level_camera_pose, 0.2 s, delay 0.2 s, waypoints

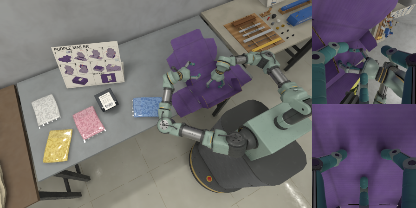R 418 1160 723, 0 100 -1, -2 -1 -100, 72, tips 0 -44 147, 38 22 147, -38 22 147. L 254 1040 744, 72 43 54, -12 -68 72, 73, tips 0 44 146, 42 -16 146, -38 -22 147. Base. Camera 1978, 0 90 43, 100 0 0
R604790431500600499498499400072t500500500i500500500m500500500 L564760436572543554488432572073t500500500i500500500m500500500 B500500500

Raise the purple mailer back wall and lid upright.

R604795431500600500497500400077t500499500i496504502m493504502 L568760429571542557489427567073i496494500 B500500501
